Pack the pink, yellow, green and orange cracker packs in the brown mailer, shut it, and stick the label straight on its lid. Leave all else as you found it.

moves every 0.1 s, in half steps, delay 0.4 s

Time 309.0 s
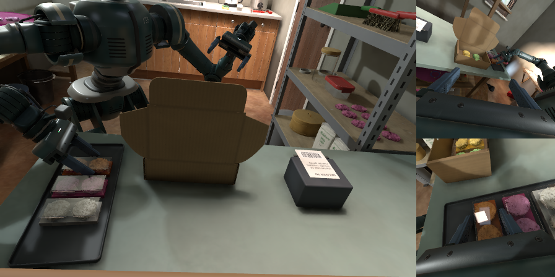C534 R439613374568573509514500401061e334560397 L519567469459529414411467531110e519611555

hold
R500500500500500500497
R500500500
R500500500500500500497
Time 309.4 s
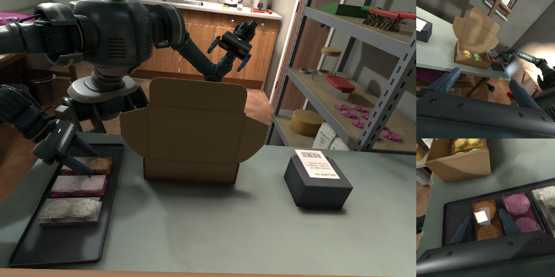C534 R439613373568573509513500401055e334560397 L519567469459529414411467531110e519611555

hold
hold
hold
R498470501
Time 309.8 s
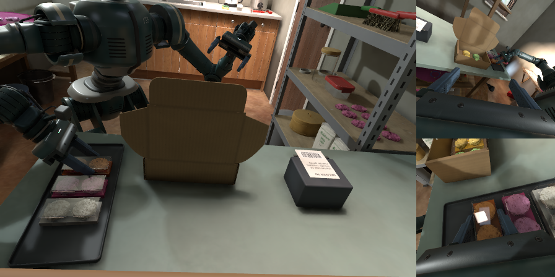C534 R439613373568573509513500401052e334560397 L519567469459529414411467531110e519611555

R501440502500504500500
R518432509500516500497
R538446520500530500508
R551460528498538501500
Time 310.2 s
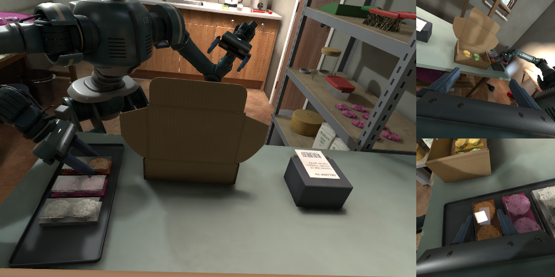C534 R439611374568573509513500401050e334560398 L519567469459529414411467531110e519611555

R551470530498540501500
R553474529500540500500
R553476527499540498500e554482460 Le501500502
R553478523499540498500
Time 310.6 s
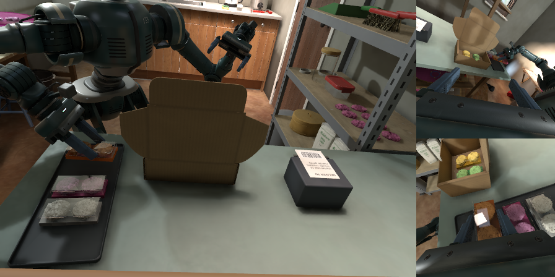C534 R447598378568574494492499400049e335559396 L519567469459529414411467531110e519611555

R554480519499542498500
R555486514501542497500
R557490509499542498500
R560494504499540498500
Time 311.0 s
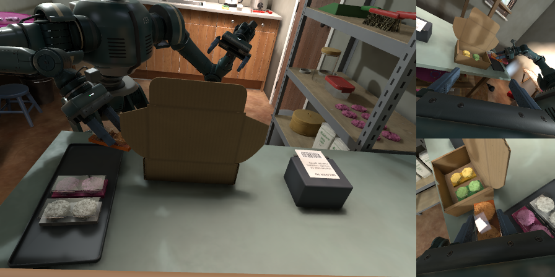C534 R456594383564573478468499405050e346555388 L519567469459529414411467531110e519611556

R561496502500540500500e622468476
R563498499500540500500
R562498497499542498500
R560502498499540498500
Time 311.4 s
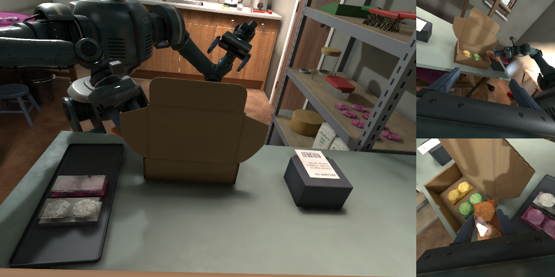C534 R468592386556573460442500418050e368550380 L519567469459530414411467531110e519611556

R561500500497540499500
R561498500498540501500
R561500502500540500500
R561500500499540498500
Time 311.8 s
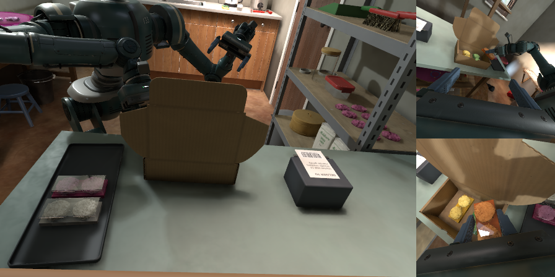C534 R481592385542573446421500438050e393546378 L519567469459530414411467531110e519611556

R559500500499538498500e597496541
R559498500499538498500
R559498502497538499500
R553500502497534499500
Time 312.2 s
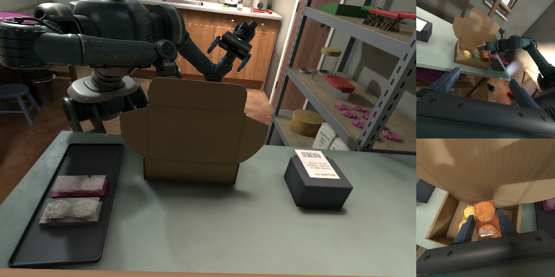C534 R494593385525573437407500464050e415545384 L519567469459530414411467531110e519611556

R540500502499528498500
R523498501499516498500
hold
hold
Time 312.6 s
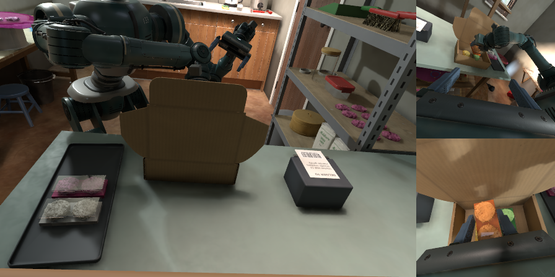C534 R506593386507573432401500490050e433546394 L519567469459529414411467531110e519611556

hold
R499518496
R499538492
R499552490
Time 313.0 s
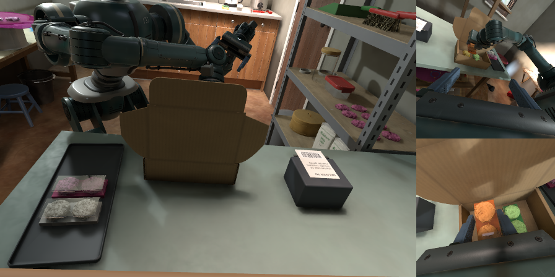C534 R509593386502573431400500497050e438547398 L519567469459529414411467531110e519611556

R499548492
R501544496
R501536497500500500512
R500522500
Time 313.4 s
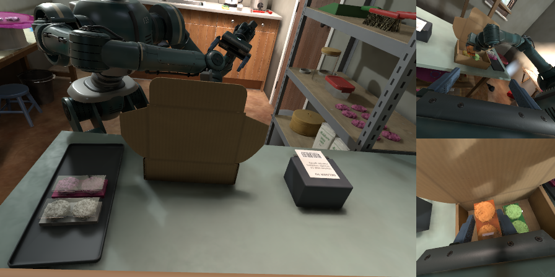C534 R508599385502573431400500497050e437550397 L519567469459529414411467531110e519611556

R500508500
hold
hold
hold
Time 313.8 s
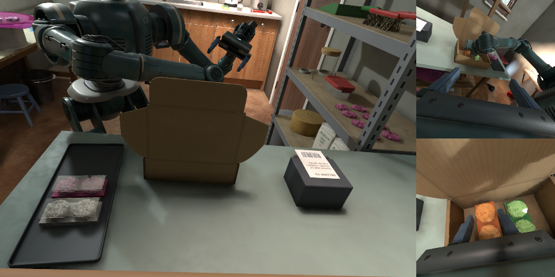C534 R508607384502573431400500497062e438554397 L519567469459529414411467531110e519611556

R495472506500498500500
R487444511500494500500
R461440508502482499500
R429458501503470501500
R411474497501462502500
R409480497501462502500
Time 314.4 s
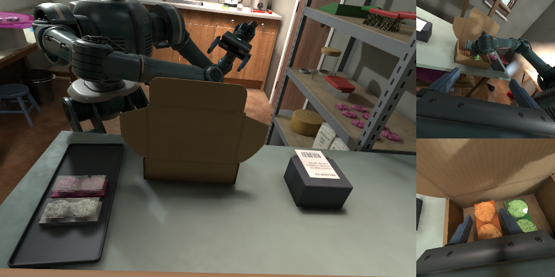C534 R508603385503573431400500496062e436551396 L519567469459529414411467531110e519611556

R411486499501462502500
R411486499503460501500
R409488497503460501500
R409488497501460502500e355500487
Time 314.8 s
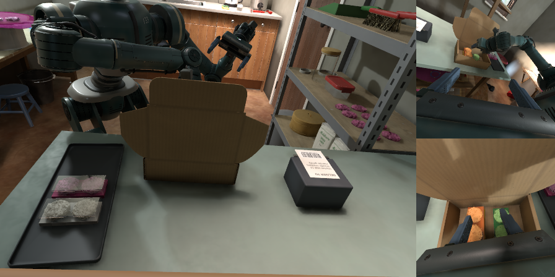C534 R491594385520573434404500471062e416546384 L519567469459529414411467531110e519611556

R416490493501462502500
R423492489503462501500
R434498483503462501500
R442504476501460502500
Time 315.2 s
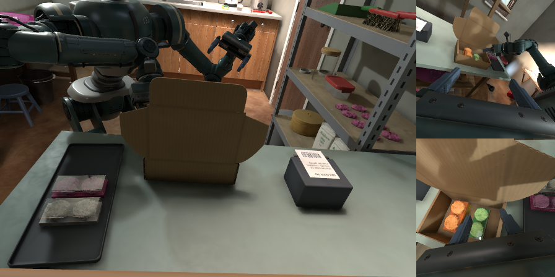C534 R475591385536573442414501448062e388545378 L519567469459529414411467531110e519611555

R452510469501460502500
R459514463501460502500
R466518458501460502500
R467518456500460500500
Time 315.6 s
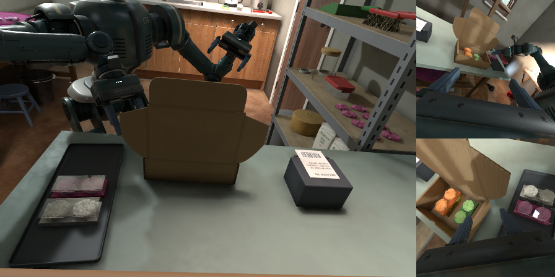C534 R460590382550573454432500427062e359551383 L519567469459529414411467531110e519611555

R467518456502460499500
R465518456500460500500
R466518458501460502500
R466518458501460502500
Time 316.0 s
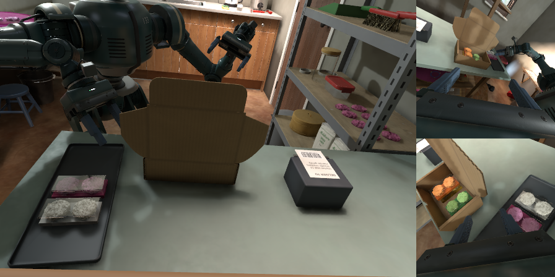C534 R452593374561573470456500410062e342557391 L519567469459529414411467531110e519611555

R466516458500458500500
R466518458500460500500
R470516463500464500500
R476512472500470500500
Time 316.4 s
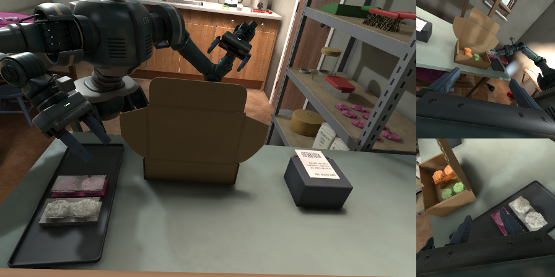C534 R445596365567573488482501402062e337559395 L519567469459529414411467531110e519611555

R487506485
R496502495498494501500
hold
hold
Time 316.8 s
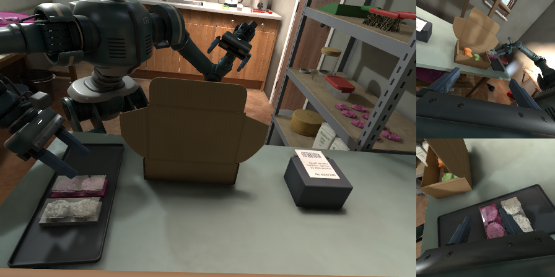C534 R438599356568573506508501400062e339558394 L519567469459529414411467531110e519611555

R508518504
R516536505
R518544505
R514542504
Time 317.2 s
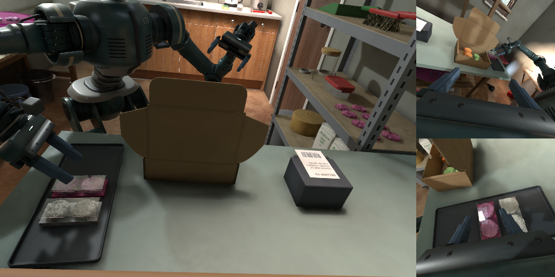C534 R437600355567573509513500401062e339558393 L519567469459529414411467531110e519611555

R511540503
R509536503
R506522500
R502508499
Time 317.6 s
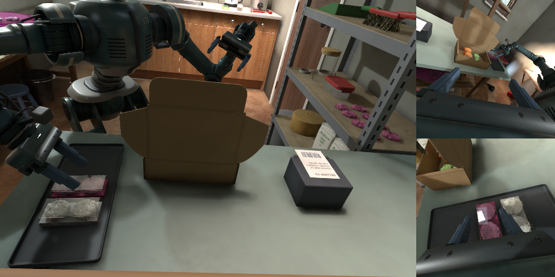C534 R440608356567573509513500401062e341559392 L519567469459529414411467531110e519611555

hold
R498500501500498500497
R498500501500498500496
R500500500500500500497
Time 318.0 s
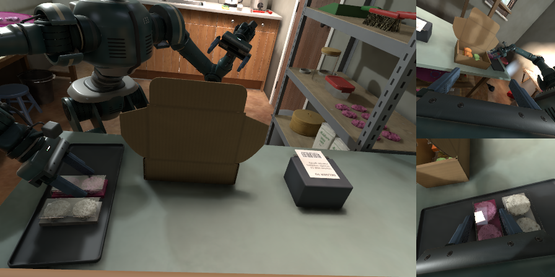C534 R442612356567573509513500401062e342559391 L519567469459529414411467531110e519611555

hold
R500500500500500500497
hold
R500500500500500500497
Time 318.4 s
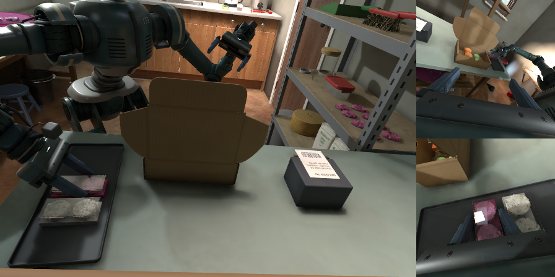C534 R441612356567573509514500401055e342559391 L519567469459529414411467531110e519611555

hold
hold
hold
R498474501500500500497
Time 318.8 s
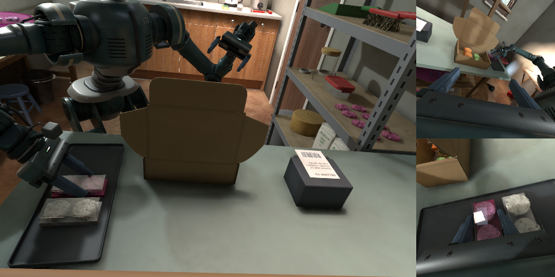C534 R442612356567573509513500401052e342559391 L519567469459529414411467531110e519611555

R497446505500502500496
R501434529499514498508
R505442557500526500500
R512454576500532500500
